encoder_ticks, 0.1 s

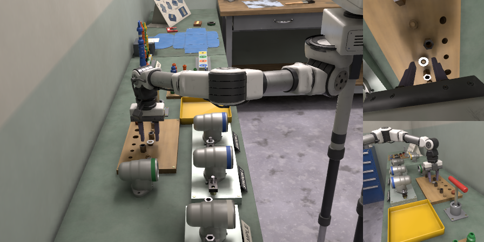R joints -38 100 102 92 80 77 -141, 789 -68 49, 0 -1 -100, 100 -1 0, 39. Torso joints 624. Base. Camera 600 1145 746, 6 -88 -46, -100 -4 -5
1618,3189,3207,3091,2955,2929,439,39,624,0,0,2048

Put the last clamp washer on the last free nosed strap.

1620,3180,3216,3091,2964,2920,436,39,624,0,0,2048
